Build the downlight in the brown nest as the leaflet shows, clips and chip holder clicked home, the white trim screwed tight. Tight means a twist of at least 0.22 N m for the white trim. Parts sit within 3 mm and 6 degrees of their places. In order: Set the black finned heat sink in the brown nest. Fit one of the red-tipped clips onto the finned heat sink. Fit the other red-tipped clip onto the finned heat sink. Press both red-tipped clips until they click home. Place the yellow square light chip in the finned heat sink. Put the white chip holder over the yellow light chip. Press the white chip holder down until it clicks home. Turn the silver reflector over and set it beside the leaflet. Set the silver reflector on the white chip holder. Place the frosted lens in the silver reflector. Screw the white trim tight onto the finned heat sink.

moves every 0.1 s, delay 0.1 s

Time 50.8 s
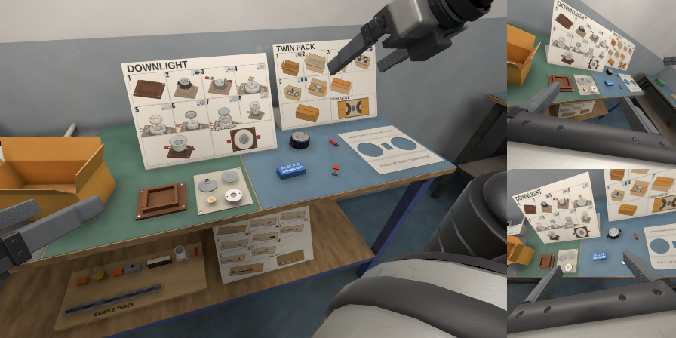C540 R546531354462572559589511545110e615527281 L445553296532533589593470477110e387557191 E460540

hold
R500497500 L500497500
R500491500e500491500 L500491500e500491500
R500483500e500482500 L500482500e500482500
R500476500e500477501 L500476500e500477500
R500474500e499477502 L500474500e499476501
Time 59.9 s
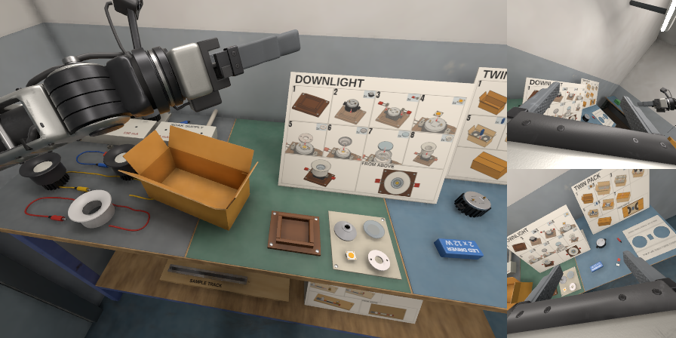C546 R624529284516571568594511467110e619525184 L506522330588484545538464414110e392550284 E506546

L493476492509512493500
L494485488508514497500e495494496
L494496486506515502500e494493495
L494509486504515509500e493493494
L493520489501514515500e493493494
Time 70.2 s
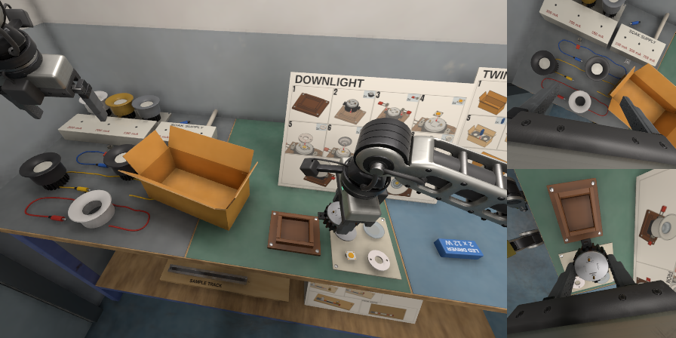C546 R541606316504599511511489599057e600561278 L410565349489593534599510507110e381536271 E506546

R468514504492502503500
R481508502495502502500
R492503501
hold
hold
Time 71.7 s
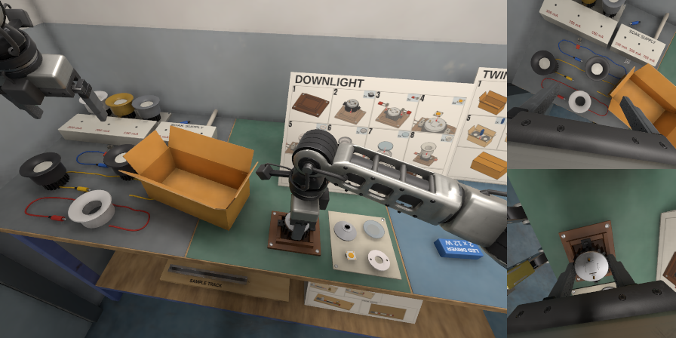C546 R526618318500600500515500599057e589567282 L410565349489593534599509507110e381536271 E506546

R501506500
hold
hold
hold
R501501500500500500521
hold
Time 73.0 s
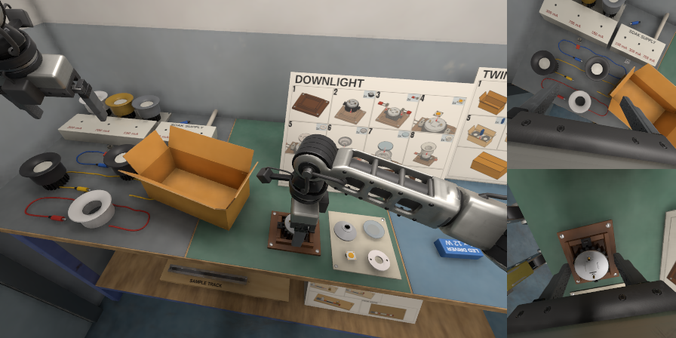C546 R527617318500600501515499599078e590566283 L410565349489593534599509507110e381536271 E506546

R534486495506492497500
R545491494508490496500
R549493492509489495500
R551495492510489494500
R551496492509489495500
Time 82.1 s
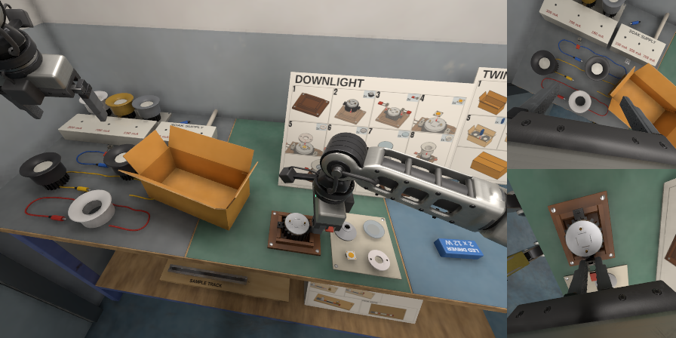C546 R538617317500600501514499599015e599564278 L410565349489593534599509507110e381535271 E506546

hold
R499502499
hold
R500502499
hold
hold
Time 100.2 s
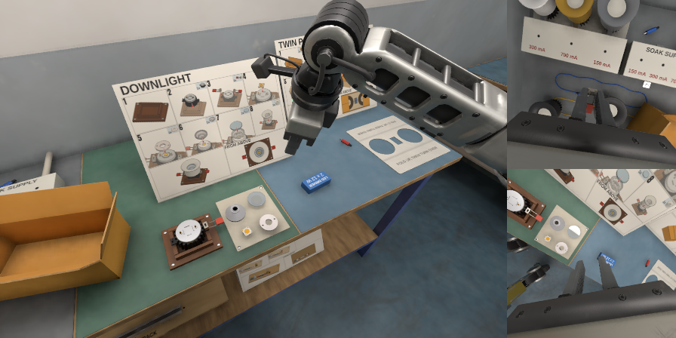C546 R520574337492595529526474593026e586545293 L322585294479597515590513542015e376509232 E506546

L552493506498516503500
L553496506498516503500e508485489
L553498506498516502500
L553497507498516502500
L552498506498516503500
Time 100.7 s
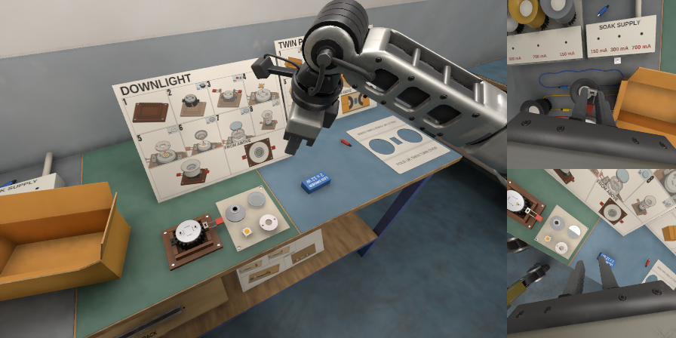C546 R520574337492595529526474593026e586545293 L353581298477596519597521511015e382496224 E506546

L552498506498516503500
L552498507498516502500
L553498507498516502500
L553499506498516501500
L553499506498516499500
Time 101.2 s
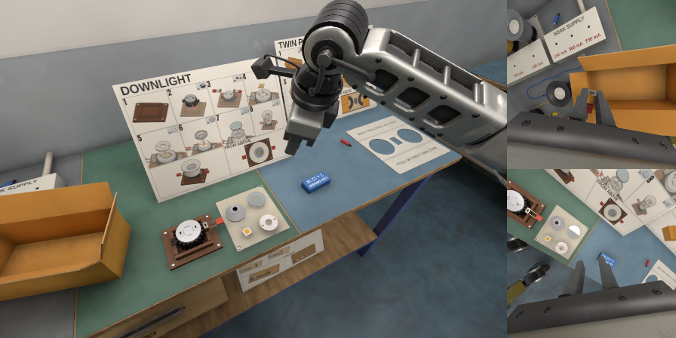C546 R520574337492595529526474593026e586545293 L382579301478595522595526481015e382494226 E506546

L553499507497516497500
L554500507497516497500
L554500507497516497500
L553500507497516497500
L543500505497513497500
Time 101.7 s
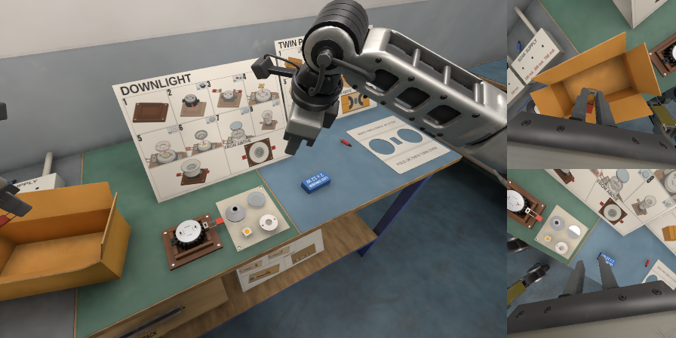C546 R520574337492595529526474593026e586545293 L411579305489597522586521453015e377504239 E506546

L529500503498509498500
L521500503499506498500e494531517
L519500503499506498500e495540518
L517501502499505499500e496556518
L518501502499505499500e502577523
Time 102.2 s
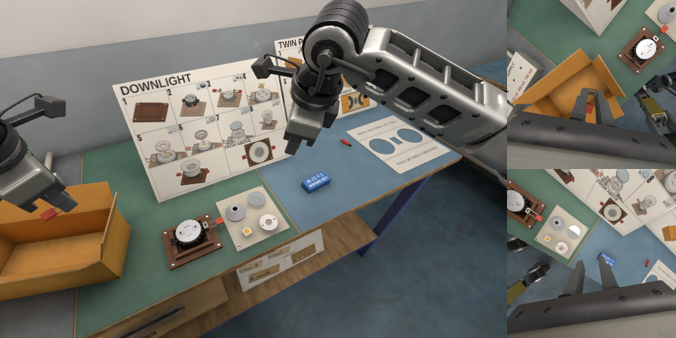C546 R520574337492595529526474593026e586545293 L424579306495598520578516440015e374519247 E506546

L526501503499508498500
L536499505499511498500
L541501504498513499500e525538544
L542506504497515498500e522515539
L540514503497515497500e516504529
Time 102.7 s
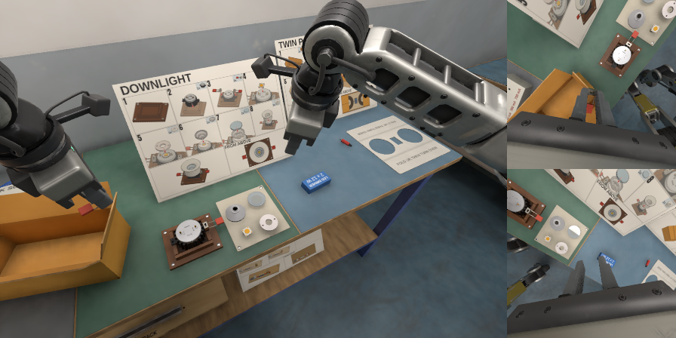C546 R520574337492595529526474593026e586545293 L442579308502598518566512426015e384554269 E506546

L531525502498513496500e508501513
L521535501499510496500e503505500
L510541499499507497500e497508490
L503543498499505497500
L499543498499505497500
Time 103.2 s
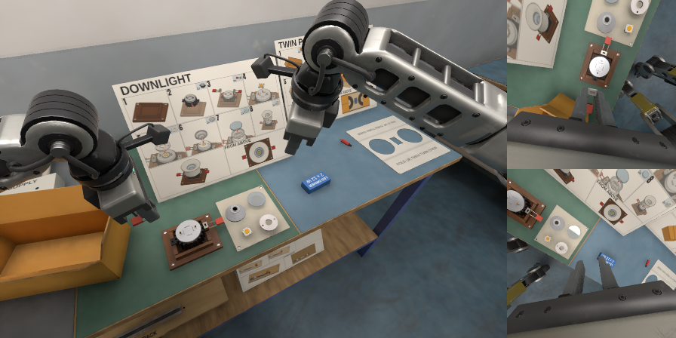C546 R520574337492595529526474593026e586545293 L455594309509599513551507414015e386556272 E506546

L499540498500505497500
L499533498500504498500
L499523498500502499500
L499511499500501499500
L500503500
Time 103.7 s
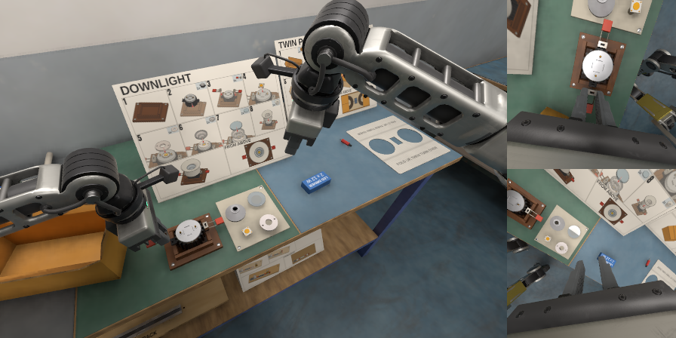C546 R520574337492595529526474593026e586545293 L454613308514598511545504411015e384559265 E506546

hold
hold
hold
L501502501499501500500
L503503502
L503504501
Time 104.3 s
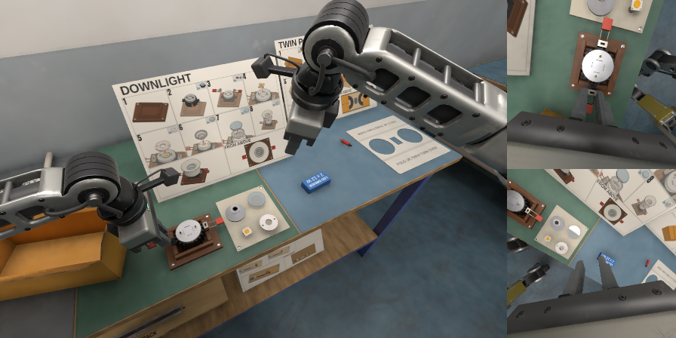C546 R520574337492595529526474593026e586545293 L455614308515598510544503410015e385560266 E506546

L502504501499500500500
L501506500
L501506500
L500507500
L500506500
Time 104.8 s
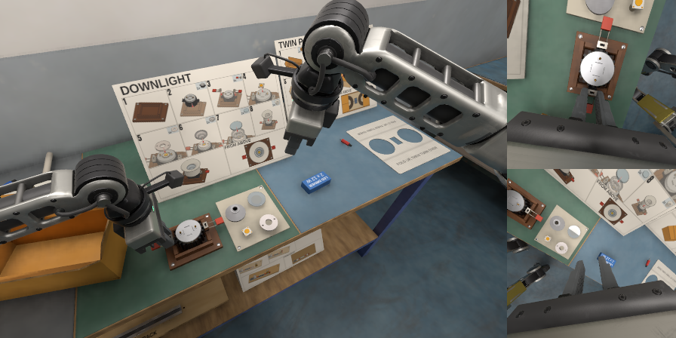C546 R520574337492595529526474593026e586545293 L456617308515598509543502410015e385562266 E506546

L500504500
hold
hold
L500502500500500500511
hold
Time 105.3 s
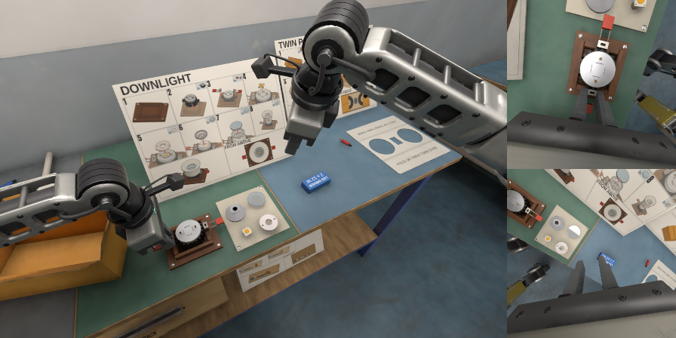C546 R520574337492595529526474593026e586545293 L456618309515598510543502410015e386562266 E506546

L500501500
hold
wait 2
L500489500500500500540
L501479501500502500540
L503482502501512502540
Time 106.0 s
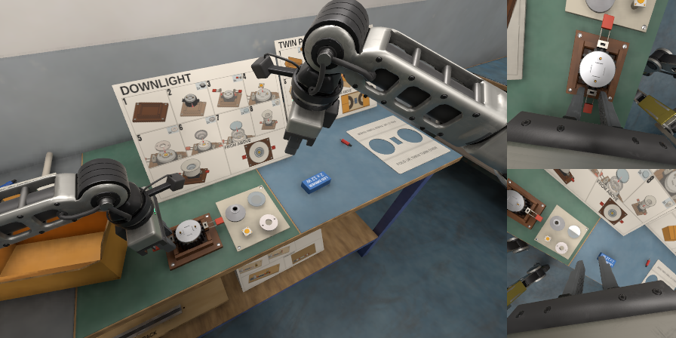C546 R520574337492595529526474593026e586545293 L456617309515598510543502410026e385562266 E506546

L505492502501524504512
L506497503501531505500
L507498504502535506500
L508499504502536506500
L508500504502536506500
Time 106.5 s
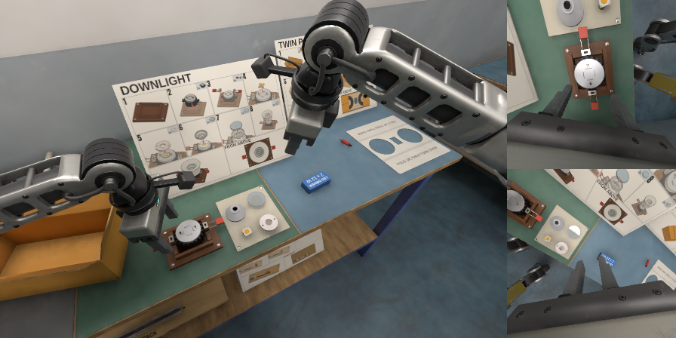C546 R520574337492595529526474593026e586545293 L459611310511599506494507400068e390562274 E506546

L508500504501536505500
L508500504500536504500
L508501504499536504500
L508502504499536504500
L507502503500534504500
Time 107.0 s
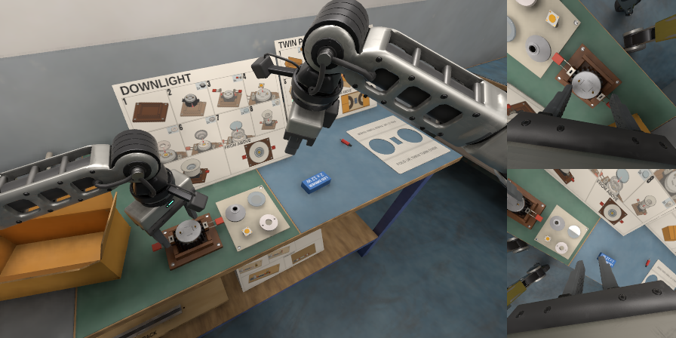C546 R520574337492595529526474593026e586545293 L463612312504600501433504426068e396563282 E506546

L505502503500529504500
L503506502500518502500
L502511501500508501500
L501511501500503500500
L501508500
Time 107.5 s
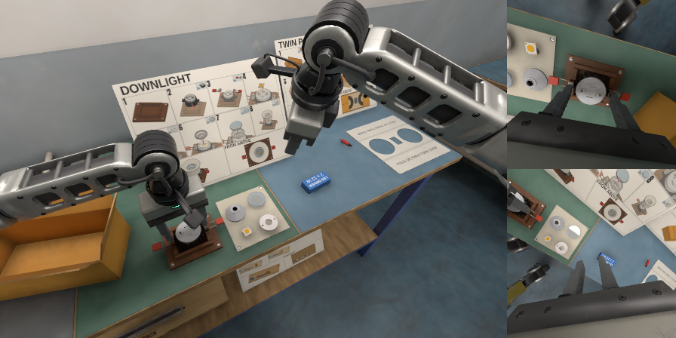C546 R520574337492595529526474593026e586545293 L465615313500600500411500455068e399563284 E506546

L500504500
hold
hold
L500504500
L500508500
L500512500501500499500
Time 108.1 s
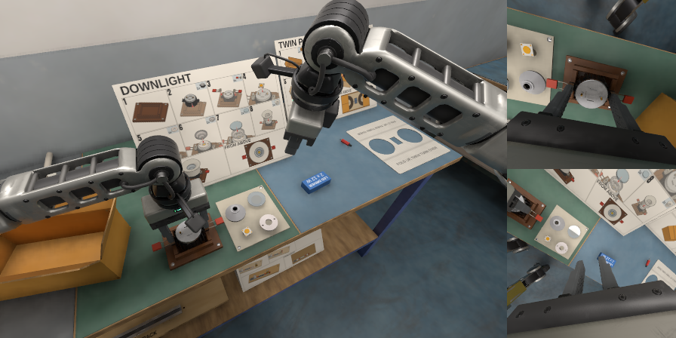C546 R520573337492595529526474593026e586545293 L465617314500600500410500456068e399564284 E506546

L500516500501500497500
L499518500501500496500
L499520500501500496500
hold
L500521500500500498500
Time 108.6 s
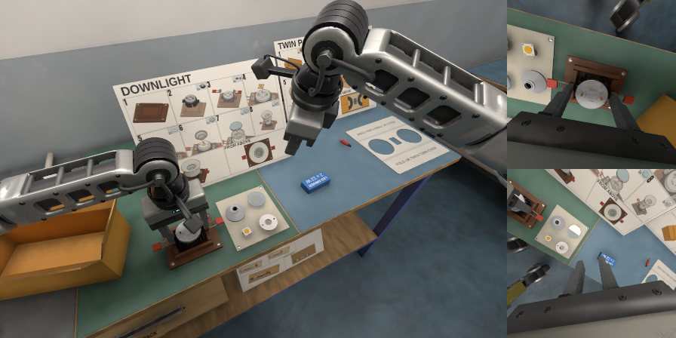C546 R520574338492595529526474593026e586546294 L465617314502600502411503455068e398564284 E506546

L500521500498500502500
L500520500496500506500
L499520500497500505500
L498519500
L498515499500500500500
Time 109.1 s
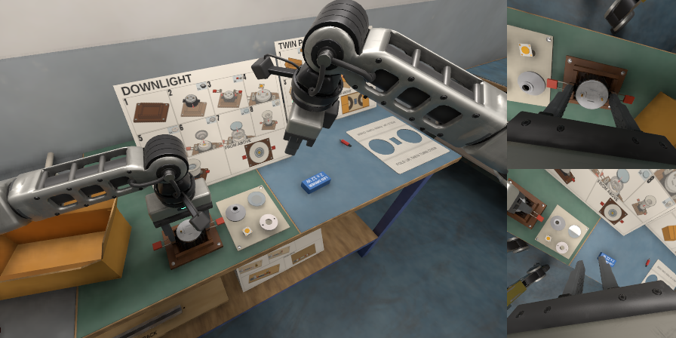C546 R520573338492595529526474593026e586546294 L466617315497600499410497456067e401565286 E506546

L498509499500500498500
L499504499500499499500
L499501500
L499500500500500500500
hold
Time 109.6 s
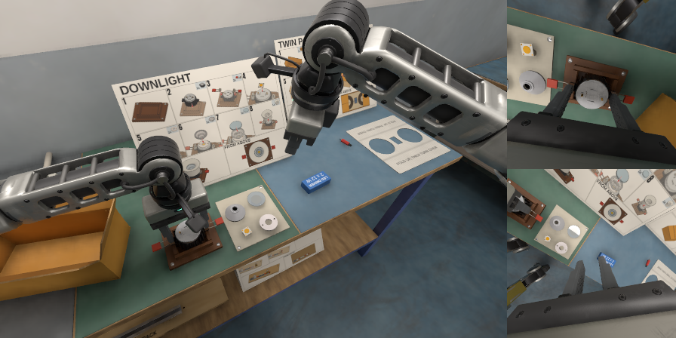C546 R520573337492595529526474593026e586545293 L465617314500600500411500455068e399564284 E506546

hold
hold
R506501491 L504491500
R512502480 L509483500500499500500
R519502470e527495487 L523481502500497500500
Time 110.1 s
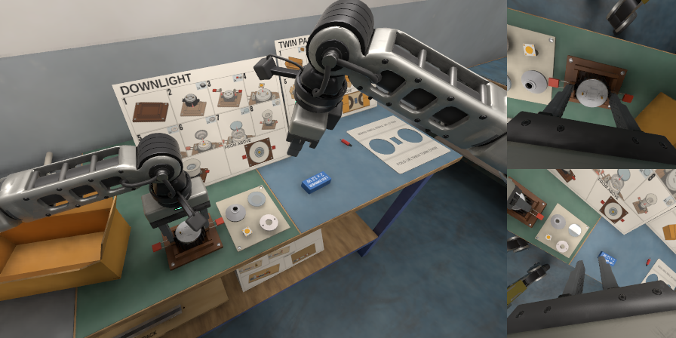C546 R523574333492595529526474593026e590546291 L467613314500600500411500455068e401563286 E506546

R522502463499500499500e531493484 L535485503500495500500
R525502459 L543492504500495500500
R525503457 L545499504500495500500
R525503458499500499500e532492476 L543506504500494500500
R523503461e530487476 L539512504500495500500
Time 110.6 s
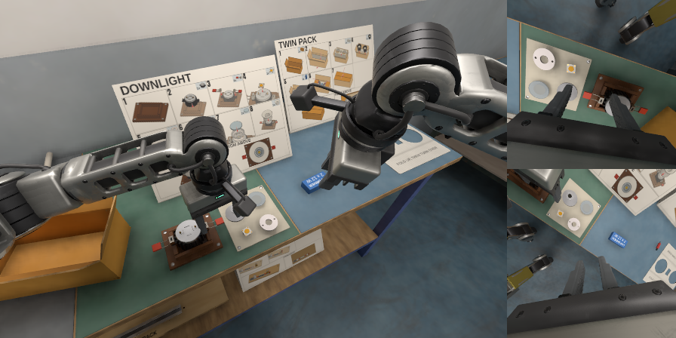C546 R534575314493596529526474593026e603545283 L486609316500600500415500448068e416566295 E506546

R518502469 L529514503500496500500
R512502478 L519511502
R506501489 L509507501
hold
R500500500
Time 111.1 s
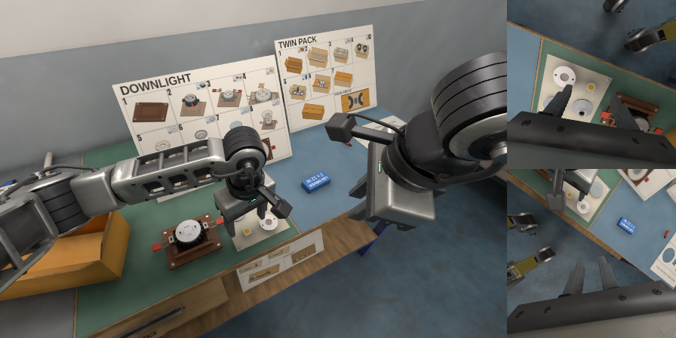C546 R541575302494596528526474593026e613541273 L498615317500600500417500444068e429570298 E506546

hold
L500501500500499500462
L500509500
L500517501
L500518501
L500514500
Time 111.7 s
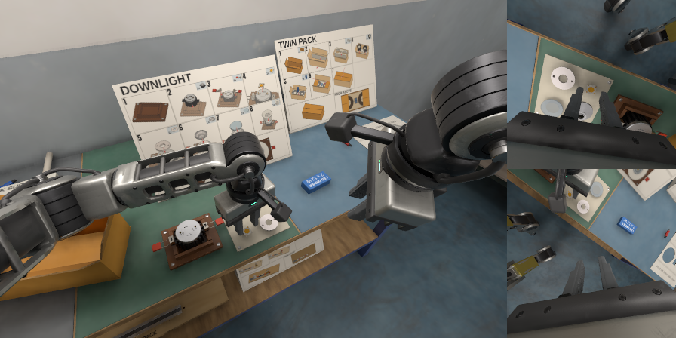C546 R541575302494596528526474593026e613541274 L498618317500600500418500443030e429571297 E506546

L500508500
hold
hold
hold
L500500500501500500485
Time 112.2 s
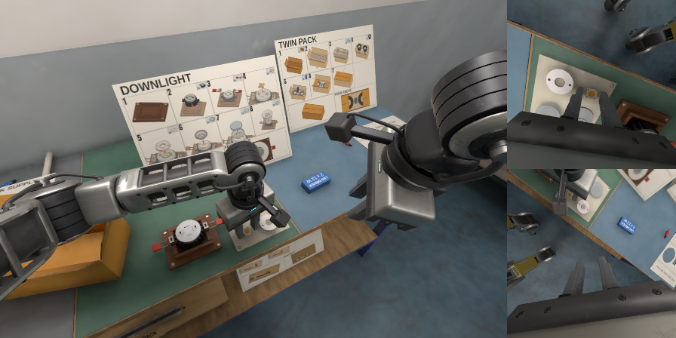C546 R541575302494596528526474593026e613541274 L498622317500600500418500443030e429572296 E506546

hold
hold
hold
hold
hold
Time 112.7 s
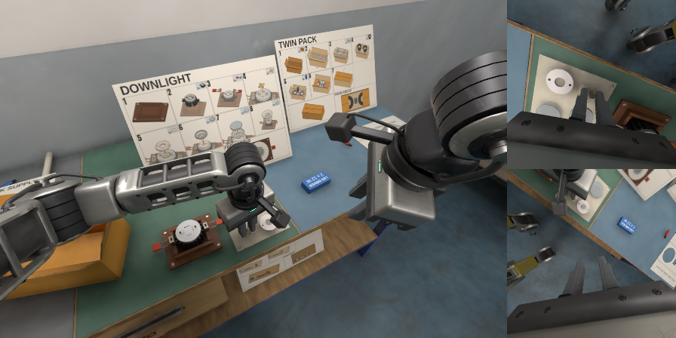C546 R541575302494596528526474593026e613541274 L498622317500600501418500443015e429572296 E506546

L501495500500495500515
L501491501500489500500
L502492502500478500500e504505497
L502496502500467500500e506509495
L503498502500461500500e507510494
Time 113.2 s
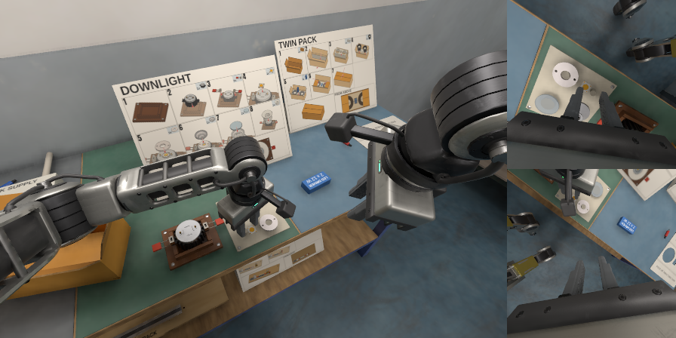C546 R541575302494596528526474593026e613542274 L498619318500600500440500420030e430574296 E506546

L503498502500459500500e505504498
L503497502500458500500e504500501
L503497503500459500500e502498503
L503497503500461500500e502497503
L503498502500463500500
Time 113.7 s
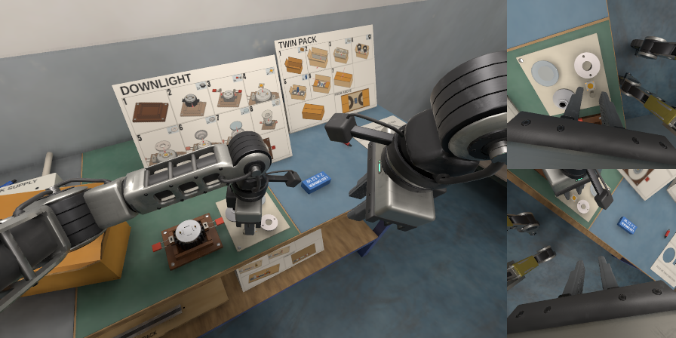C546 R541575302494596528526474593026e613542273 L500618319500600500511500401030e433574296 E506546

L502499502500470500500e502499501
L501500501500479500500e499496503
L500499501501490500500
L500499500500497500500
L500500500
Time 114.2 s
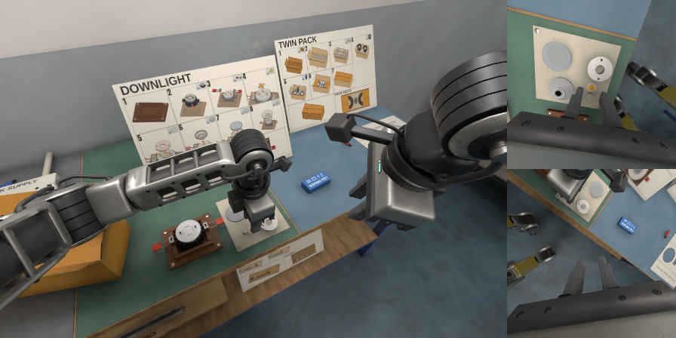C546 R541575302494596528526474593026e613542274 L501617319500600500543500410030e433574296 E506546

hold
L500502500
L500508500500501500500
L500516500500502500500
L499518500500502500500
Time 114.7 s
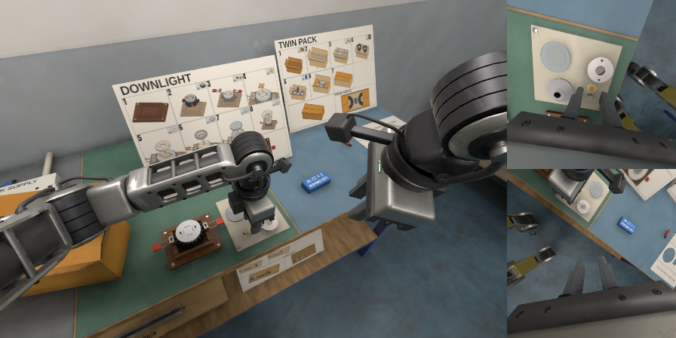C546 R541575302494596528526474593026e613542274 L501620320500600500542500409030e433574296 E506546

L499515500
L500508500
hold
L500500500
hold
L500500500500500500485
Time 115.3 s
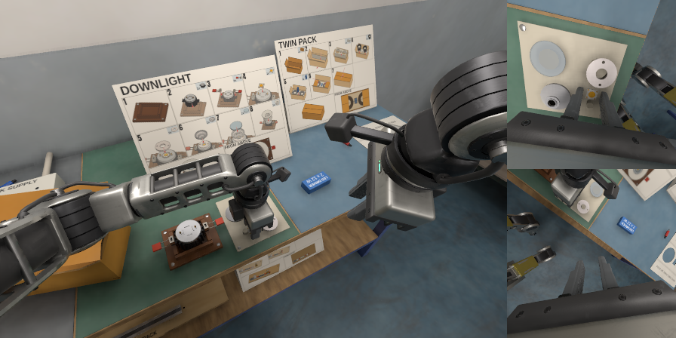C546 R541575302494596528526474593026e613542274 L500625319500600500541500409030e433576295 E506546

L500500500
hold
hold
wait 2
L497489499
L493478499
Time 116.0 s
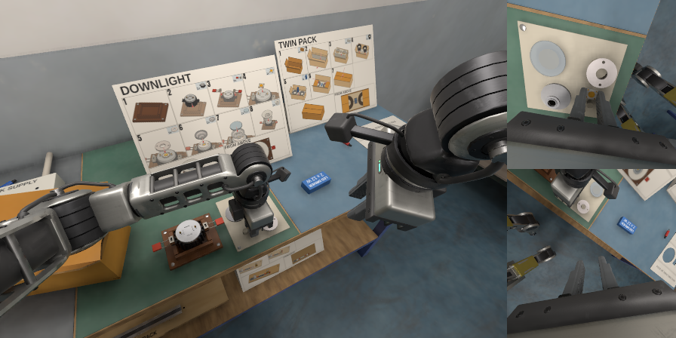C546 R541575302494596528526474593026e613542274 L500625319500600500541500409018e433576295 E506546

L485469497
L475465495500499500500e473480506
L465470493e461472504
L458480491499499500500e456473497
L453490489499498500500
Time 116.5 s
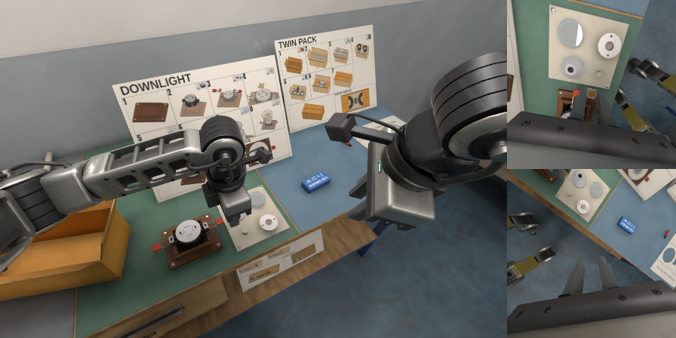C546 R541575302494596528526474593026e613542273 L485608316500600501542500409018e416564296 E506546

L451498489
L453504489500499500500
L457508490500499500500
L466509493
L476508495499499501500
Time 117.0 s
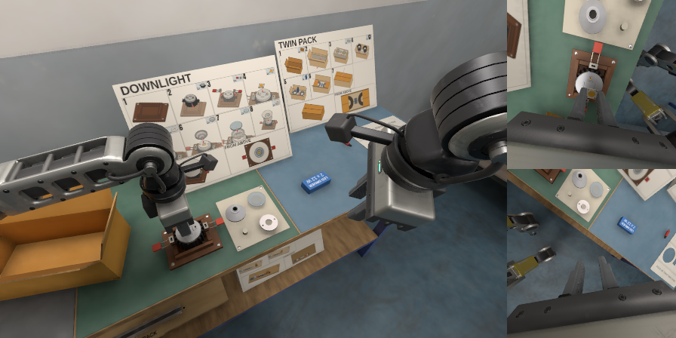C546 R541575302494596528526474593026e613542273 L462610311501600501544500410018e395559283 E506546

L488504497
hold
L500500500500500500500
hold
L502501501
L511501505
L519502509
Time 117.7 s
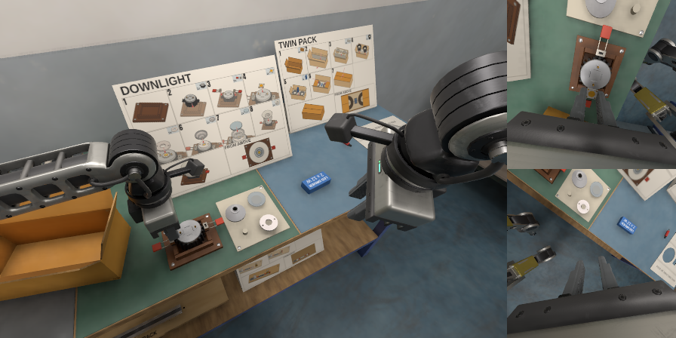C546 R541575302494596528526474593026e613542274 L459611310500600500545500410018e393558281 E506546

L516503508
L509503505
L503504502
L501505500
L500506499
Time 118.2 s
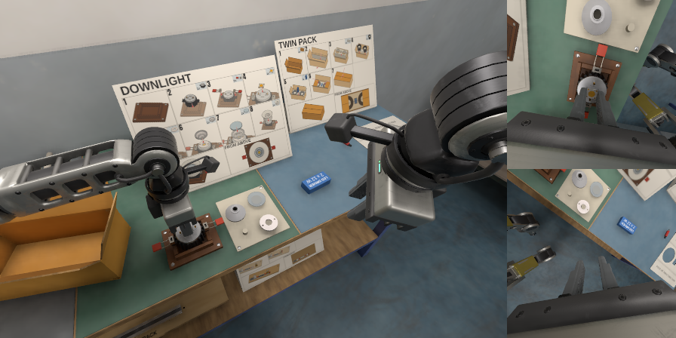C546 R541575302494596528526474593026e613542274 L465613313500600500545500411018e399562285 E506546

L500505500
L500503500
hold
hold
L499501500500500500508
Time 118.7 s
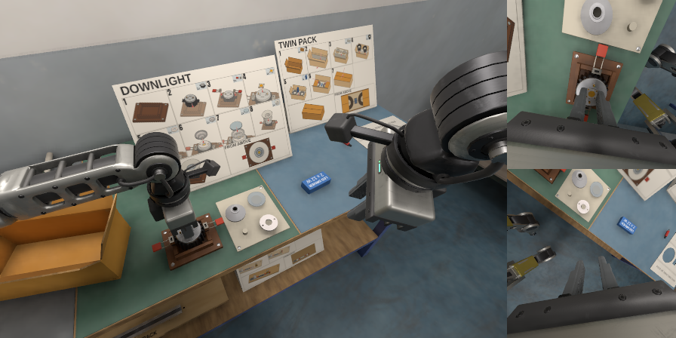C546 R541575302494596528526474593026e613542274 L465615313500600500545500410018e399562285 E506546

hold
hold
hold
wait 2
R494508504500503502534 L499488500
R487517508499506504500 L497476500501499500500
